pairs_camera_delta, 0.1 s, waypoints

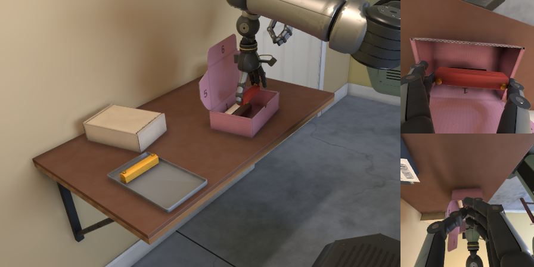R 305 -370 1578, -23 97 -1, 86 20 -48, 0, tips 0 -8 145, 23 2 146, 0 6 148, -23 2 146. L 174 -149 1414, 8 87 48, -52 45 -72, 126, tips 0 84 140, 23 -80 144, 0 -64 147, -23 -79 145. Base. Camera 695, -8 -87 -49

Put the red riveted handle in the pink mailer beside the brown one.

R: position x=+0 y=+0 z=+0 rotation rx=+0.1 ry=-0.1 rz=+0.1 grip=+1 thumb thumb_x=+0 thumb_y=+2 thumb_z=-1 index index_x=+0 index_y=+0 index_z=+0 middle middle_x=+0 middle_y=-3 middle_z=-1 ring ring_x=+0 ring_y=-1 ring_z=+0 | L: position x=+10 y=+28 z=+26 grip=-10 thumb thumb_x=+0 thumb_y=-4 thumb_z=+2 index index_x=+0 index_y=+0 index_z=+0 middle middle_x=+0 middle_y=+8 middle_z=+1 ring ring_x=+0 ring_y=+0 ring_z=+0 | base forward=+0 left=+0 turn_left=+0.0
